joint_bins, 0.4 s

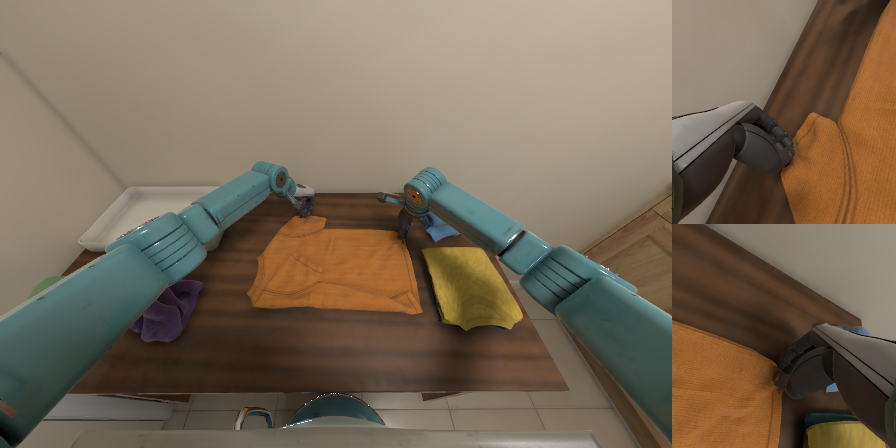R joints 61 26 -59 75 39 -85 64, 571 -195 819, -30 14 -94, 86 -40 -33, 0, tips 16 43 121, 20 56 123, 4 56 122. L joints 71 9 -65 40 61 -50 -7, 663 101 816, -7 5 -100, -84 53 9, 0, tips 16 -44 120, 20 -56 123, 4 -55 122. Torso joints 300. Base. Head 0 49. Camera 149 0 1353, 66 0 -75, 0 -100 0

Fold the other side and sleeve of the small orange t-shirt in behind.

130 125 129 120 132 129 123 0 128 130 127 128 126 128 128 125 128 139 106 131 85 136 125 107 0 129 126 128 128 131 128 128 131 128 128 128 128 128 128 128
